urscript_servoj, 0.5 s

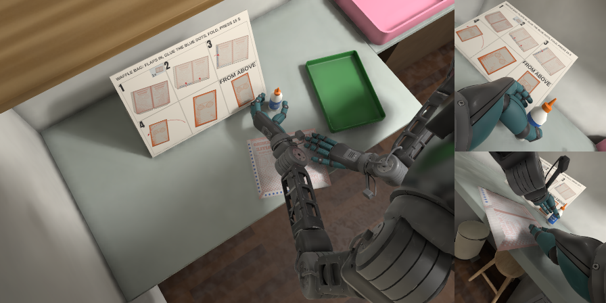R joints 8 34 -94 102 -44 -75 106, 216 -74 847, 19 0 -98, 98 4 19, 30, tips 55 104 74, 27 144 97, 4 153 102, -18 145 98. L joints 2 8 -47 73 66 17 25, 468 -87 943, 37 -89 -28, -93 -38 -1, 55, tips 15 -10 125, 21 -81 126, 4 -79 125, -12 -80 121. Torso joints 670. Base. Camera 195 457 2070, 23 -27 -94, -76 -65 0
servoj([0.1377, 0.6002, -1.6370, 1.7850, -0.7716, -1.3022, 1.8450]) # right
rq_move(176) # right
set_thumb([0.055, 0.104, 0.074]) # right
set_index([0.027, 0.144, 0.097]) # right
set_middle([0.004, 0.153, 0.102]) # right
set_ring([-0.018, 0.145, 0.098]) # right
servoj([0.0298, 0.1348, -0.8212, 1.2679, 1.1584, 0.2975, 0.4307]) # left
rq_move(110) # left
set_thumb([0.015, -0.010, 0.125]) # left
set_index([0.021, -0.081, 0.126]) # left
set_middle([0.004, -0.079, 0.125]) # left
set_ring([-0.012, -0.080, 0.121]) # left
set_torso([0.670])
set_base([0.000, 0.000, 0.0000])

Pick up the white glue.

servoj([0.1412, 0.6034, -1.6315, 1.7866, -0.7225, -1.2817, 1.8281]) # right
rq_move(217) # right
set_index([0.027, 0.144, 0.096]) # right
set_middle([0.005, 0.137, 0.117]) # right
servoj([0.0728, 0.0862, -0.8525, 1.1779, 1.1393, 0.3288, 0.4595]) # left
rq_move(151) # left
set_thumb([0.015, -0.017, 0.125]) # left
set_index([0.021, -0.071, 0.126]) # left
set_middle([0.004, -0.070, 0.125]) # left
set_ring([-0.012, -0.070, 0.121]) # left
